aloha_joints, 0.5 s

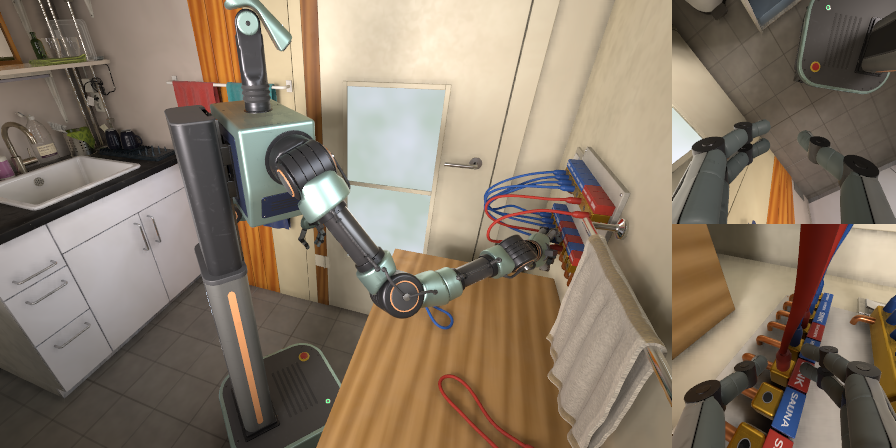R joints 20 31 78 55 -30 -45, 725 -428 970, 94 12 -32, 26 34 90, 35, tips 0 -27 145, 12 26 147, -12 25 147. L joints -25 6 120 6 -95 9, 279 258 729, 0 0 -100, -99 -10 0, 29, tips 0 24 146, 12 -23 147, -12 -23 146. Torso joints 719. Base. Camera -176 -841 1523, 40 77 -51, 88 -47 -2
[-0.442, 0.109, 2.099, 0.099, -1.654, 0.156, 0.23, 0.000, 0.024, 0.146, 0.012, -0.023, 0.147, -0.012, -0.023, 0.146, 0.344, 0.547, 1.358, 0.967, -0.532, -0.780, 0.28, 0.000, -0.027, 0.145, 0.012, 0.026, 0.147, -0.012, 0.025, 0.147, 0.719, 0.000, 0.000, 0.000]

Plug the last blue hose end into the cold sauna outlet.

[-0.442, 0.108, 2.099, 0.099, -1.654, 0.156, 0.23, 0.000, 0.023, 0.146, 0.012, -0.023, 0.147, -0.012, -0.023, 0.146, 0.132, 0.732, 1.609, 0.953, -0.556, -0.633, 0.28, 0.000, -0.027, 0.145, 0.012, 0.026, 0.147, -0.012, 0.025, 0.146, 0.719, 0.000, 0.000, 0.000]
